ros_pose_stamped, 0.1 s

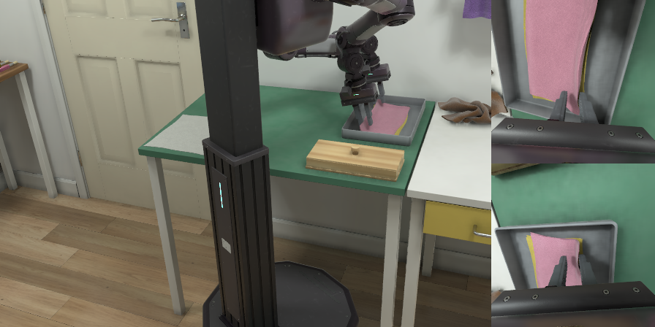R 419 45 39, 14 -22 -97, -52 81 -26, 20. L 580 143 39, 14 -21 -97, -52 81 -25, 20. Base. Camera -813 -1174 862, 46 74 -49, 83 -56 -7
right_pose: {position: {x: 0.4190, y: 0.0449, z: 0.0389}, orientation: {x: -0.278, y: 0.952, z: -0.126, w: 0.035}}
right_gripper: {position: 0.0205}
left_pose: {position: {x: 0.5798, y: 0.1432, z: 0.0392}, orientation: {x: -0.279, y: 0.952, z: -0.123, w: 0.037}}
left_gripper: {position: 0.0202}
base: {forward: 0.0000, left: 0.0000, turn_left: 0.000}

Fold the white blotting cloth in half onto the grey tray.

right_pose: {position: {x: 0.4180, y: 0.0463, z: 0.0399}, orientation: {x: -0.278, y: 0.952, z: -0.125, w: 0.035}}
left_pose: {position: {x: 0.5786, y: 0.1450, z: 0.0402}, orientation: {x: -0.279, y: 0.952, z: -0.122, w: 0.038}}
base: {forward: 0.0001, left: 0.0000, turn_left: 0.000}
